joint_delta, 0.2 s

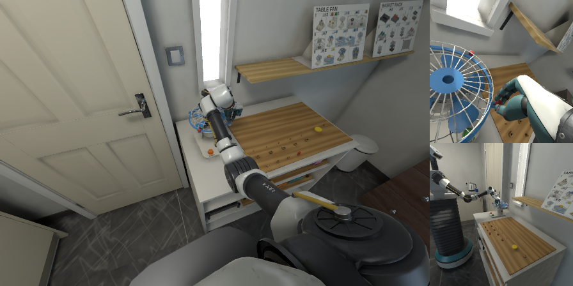R joints 44 8 68 -26 -89 51, 602 -390 189, -2 -3 -100, 50 -87 2, 4, tips 15 37 124, 25 56 126, 6 56 125, -10 43 56, -22 42 51. Torso joints 384. Base. Head -26 47. Camera 72 -39 705, 60 -30 -74, -44 -90 1

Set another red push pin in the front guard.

R496499491497510505496t503514496i498491497m500495498r500500500l500500500 B500500500
